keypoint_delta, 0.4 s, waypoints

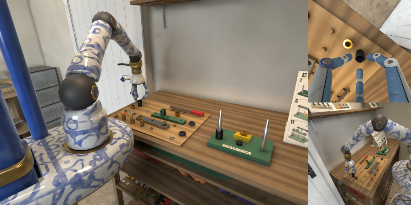R -118 392 1072, -1 100 0, 56 1 83, 42, tips 0 -29 147, 25 14 147, -25 15 146. Base. Camera 464, -2 38 93, 100 6 0

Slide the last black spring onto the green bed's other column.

R501524501504501504500500496m500500500 B500500500
